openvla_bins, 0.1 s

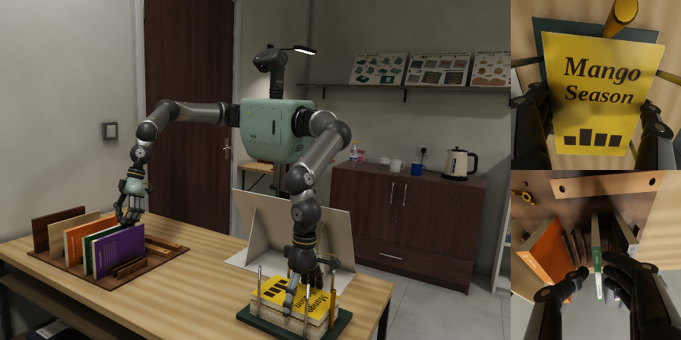R -455 170 1250, -22 97 -12, 87 13 -48, 20, tips 0 -20 145, 23 19 147, 0 18 147, -23 18 147. L 119 335 946, -4 98 19, -55 14 -82, 125, tips 0 75 145, 23 -67 147, 0 -68 147, -23 -68 147. Base. Camera 592, 4 -98 -21

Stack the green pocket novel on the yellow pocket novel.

127 132 127 128 128 128 41 128 128 128 128 128 128 128 128 128 128 128 128 128 129 128 128 128 128 223 128 128 128 128 128 128 128 128 128 128 128 128 128 128 128
